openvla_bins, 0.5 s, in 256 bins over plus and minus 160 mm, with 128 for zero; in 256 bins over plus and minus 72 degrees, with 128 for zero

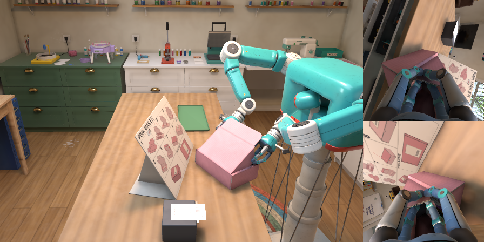R 172 84 1388, -68 72 -15, 73 67 -13, 0, tips 0 -7 122, 10 0 121, 0 6 123, -7 0 122. L 295 161 1230, -70 70 -16, 8 -14 -99, 0, tips 0 6 121, 8 0 122, 0 -6 123, -7 0 122. Base. Camera 773, 1 -90 -43

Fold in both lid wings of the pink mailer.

125 129 128 128 126 127 0 128 128 129 128 128 129 128 128 128 128 128 128 128 127 129 129 126 127 0 128 130 131 131 128 133 128 126 133 126 128 133 128 128 128
